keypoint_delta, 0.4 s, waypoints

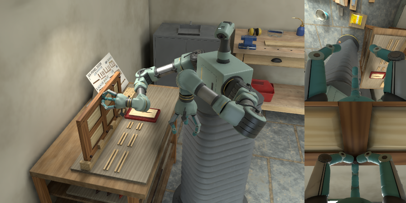R -309 880 1437, -97 -3 25, -20 -50 -84, 10, tips 0 -13 132, 12 6 131, -11 6 132. L 121 777 1009, 0 100 0, -94 0 -33, 80, tips 0 48 146, 41 -24 147, -41 -24 147. Base. Camera 2012, -1 53 85, 100 3 0

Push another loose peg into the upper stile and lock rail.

R496499501498496492502506508t500504498i493496495m507496495 L500500500496500499504500502t500499500i500500500m500500500
